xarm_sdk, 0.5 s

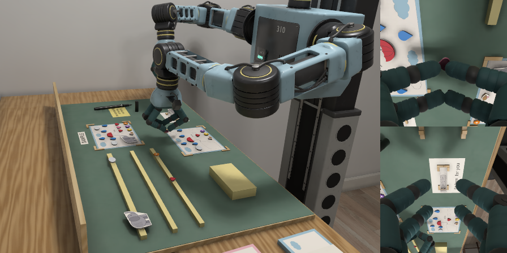R 337 -278 132, -1 26 -97, -100 0 0, 28, tips 19 -22 131, 19 22 131, -19 22 131, -19 -22 131. L 428 -38 47, 1 -7 -100, 100 1 1, 3, tips 19 9 110, 19 -11 110, -19 -6 109, -19 8 108. Base. Camera 737 875 451, -36 -85 -37, -93 37 5
right.set_servo_cartesian([336.9, -278.2, 131.8, 179.7, 15.0, -89.8])
right.set_gripper_position(214)
right.move_thumb(18.8, -22.3, 131.3)
right.move_index(18.6, 22.0, 131.0)
right.move_middle(-18.6, 21.7, 131.3)
right.move_ring(-18.6, -21.7, 131.3)
left.set_servo_cartesian([427.8, -37.8, 47.1, 179.4, 3.9, 90.5])
left.set_gripper_position(26)
left.move_thumb(18.6, 9.1, 109.5)
left.move_index(18.6, -10.6, 109.9)
left.move_middle(-18.6, -5.6, 108.7)
left.move_ring(-18.6, 8.0, 108.3)
base.move(0.0, 0.0, 0.0)

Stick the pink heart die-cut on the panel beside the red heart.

right.set_servo_cartesian([337.1, -278.2, 131.6, 179.8, 15.0, -89.8])
right.move_thumb(18.8, -22.7, 131.5)
right.move_index(18.6, 21.7, 130.9)
right.move_middle(-18.6, 21.6, 131.4)
right.move_ring(-18.6, -21.6, 131.3)
left.set_servo_cartesian([318.1, -90.7, 18.8, 179.9, 4.0, 91.2])
left.set_gripper_position(0)
left.move_thumb(18.6, 6.9, 108.6)
left.move_index(18.6, -7.1, 107.8)
left.move_middle(-18.6, -4.7, 108.6)
left.move_ring(-18.6, 7.1, 108.0)
base.move(0.0, 0.1, 0.0)
